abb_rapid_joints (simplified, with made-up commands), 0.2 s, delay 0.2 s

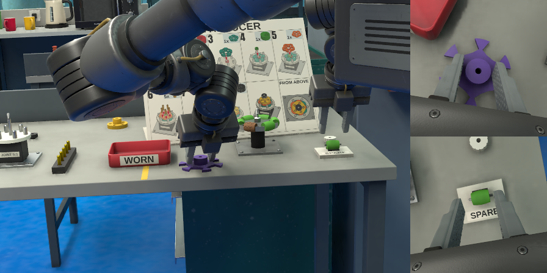R joints 99 3 -131 122 -75 -26 63, 463 -179 912, 39 -26 -88, -55 -84 0, 37. L joints 60 24 -83 99 -44 -55 -68, 593 68 871, 62 -22 -75, -34 -94 0, 36. Torso joints 789. Base. Camera -414 754 1236, 79 -55 -26, -58 -81 -4
T_ROB_R: MoveAbsJ [99.5,2.7,-130.9,122.1,-75.4,-26.2,63.3], v10, fine, tool0;
T_ROB_R: g_MoveTo 36.8;
T_ROB_L: MoveAbsJ [59.7,24.4,-82.9,99.2,-44.5,-54.8,-67.9], v10, fine, tool0;
T_ROB_L: g_MoveTo 35.8;
Set_torso [788.9];
Set_base [0.0,0.0,0.0];

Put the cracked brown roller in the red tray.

T_ROB_R: MoveAbsJ [99.5,2.6,-130.9,122.1,-75.4,-26.2,63.4], v10, fine, tool0;
T_ROB_L: MoveAbsJ [61.6,25.4,-81.4,101.4,-48.2,-51.9,-67.8], v80, fine, tool0;
